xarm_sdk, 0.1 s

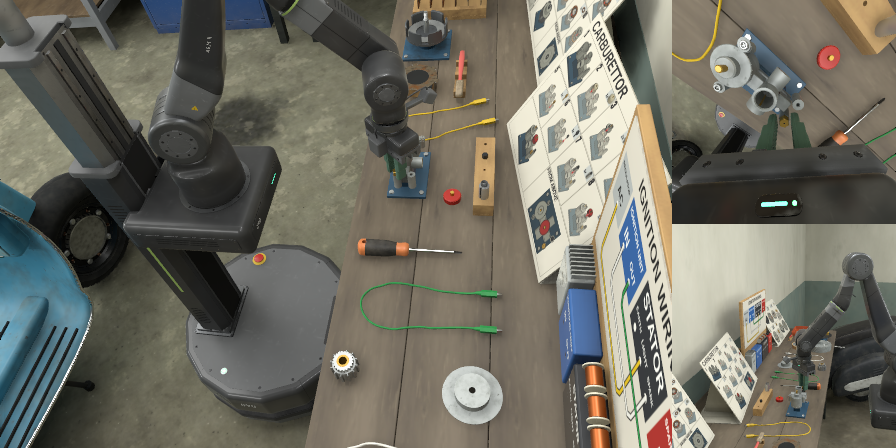R 468 30 906, 0 0 -100, 72 -69 0, 19. Base. Camera 635 -717 1732, -25 57 -78, 97 18 -18
arm.set_servo_cartesian([467.5, 29.7, 905.7, -179.7, 0.0, 46.1])
arm.set_gripper_position(145)
base.move(0.0, 0.0, 0.0)

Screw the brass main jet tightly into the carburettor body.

arm.set_servo_cartesian([467.6, 29.5, 906.1, -179.7, 0.1, 75.1])
base.move(0.0, 0.2, 0.0)
